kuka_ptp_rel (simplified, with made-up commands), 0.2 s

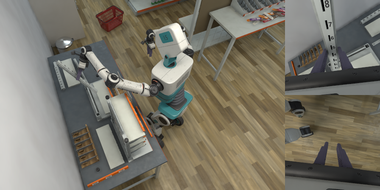R joints 88 45 -78 109 -88 101 -4, 430 -192 227, 0 0 -100, 93 -38 0, 30. L joints 127 41 -117 56 -98 100 48, 575 520 430, 14 48 -86, 71 -66 -25, 37. Torso joints 329. Base. Camera -475 924 1709, 36 -40 -84, -75 -66 -1

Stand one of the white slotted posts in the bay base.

L: PTP_REL {A1 -0.02, A2 -0.07, A3 0.01, A4 -0.19, A5 0.01, A6 0.00, A7 -0.11}
L: GRIP(0.0)
SET_base({forward 0.0, left 0.0, turn_left -5.47})
